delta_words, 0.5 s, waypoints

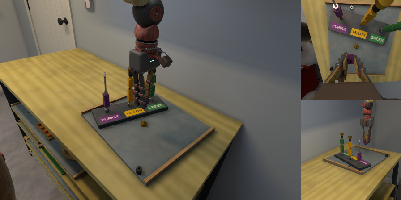R 2 340 519, 1 100 0, 68 -1 73, 19. Base. Camera 496, 4 54 84, 100 -8 0

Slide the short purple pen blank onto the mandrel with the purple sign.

R left 118 up 91 away 58 cw 16 tipleft 1 close 6 B500500500
